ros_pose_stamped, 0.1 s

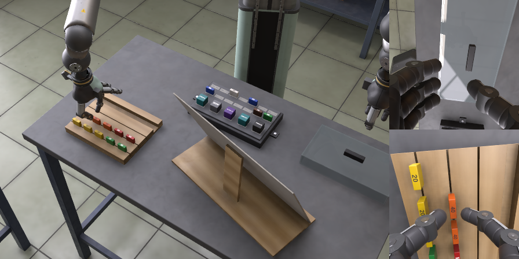R 529 -536 933, -7 3 -100, -88 46 8, 15, tips 0 -18 145, 23 102 129, 0 15 147, -23 103 129. L 587 277 1056, -6 3 -100, 89 -45 -7, 29, tips 0 24 145, 23 -23 147, 0 -23 147, -23 -23 147. Base. Camera 1553 -99 2075, -65 -8 -76, -11 99 -1
right_pose: {position: {x: 0.5286, y: -0.5361, z: 0.9334}, orientation: {x: 0.517, y: -0.855, z: -0.030, w: 0.024}}
right_gripper: {position: 0.0153}
right_thumb: {thumb_x: 0.0000, thumb_y: -0.0176, thumb_z: 0.1447}
right_index: {index_x: 0.0230, index_y: 0.1022, index_z: 0.1290}
right_middle: {middle_x: 0.0000, middle_y: 0.0153, middle_z: 0.1466}
right_ring: {ring_x: -0.0230, ring_y: 0.1027, ring_z: 0.1290}
left_pose: {position: {x: 0.5873, y: 0.2768, z: 1.0557}, orientation: {x: -0.851, y: -0.523, z: 0.018, w: 0.031}}
left_gripper: {position: 0.0295}
left_thumb: {thumb_x: 0.0000, thumb_y: 0.0242, thumb_z: 0.1448}
left_index: {index_x: 0.0230, index_y: -0.0229, index_z: 0.1469}
left_middle: {middle_x: 0.0000, middle_y: -0.0229, middle_z: 0.1469}
left_ring: {ring_x: -0.0230, ring_y: -0.0229, ring_z: 0.1469}
base: {forward: 0.0000, left: 0.0000, turn_left: 0.000}

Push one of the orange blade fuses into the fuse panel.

right_pose: {position: {x: 0.5287, y: -0.5361, z: 0.9332}, orientation: {x: 0.517, y: -0.855, z: -0.030, w: 0.024}}
right_gripper: {position: 0.0155}
right_thumb: {thumb_x: 0.0000, thumb_y: -0.0178, thumb_z: 0.1446}
right_index: {index_x: 0.0230, index_y: 0.1023, index_z: 0.1289}
right_ring: {ring_x: -0.0230, ring_y: 0.1033, ring_z: 0.1288}
left_pose: {position: {x: 0.5874, y: 0.2767, z: 1.0556}, orientation: {x: -0.851, y: -0.523, z: 0.018, w: 0.030}}
left_gripper: {position: 0.0298}
left_thumb: {thumb_x: 0.0000, thumb_y: 0.0246, thumb_z: 0.1449}
left_index: {index_x: 0.0230, index_y: -0.0233, index_z: 0.1470}
left_middle: {middle_x: 0.0000, middle_y: -0.0233, middle_z: 0.1470}
left_ring: {ring_x: -0.0230, ring_y: -0.0233, ring_z: 0.1470}
base: {forward: 0.0000, left: 0.0001, turn_left: 0.000}
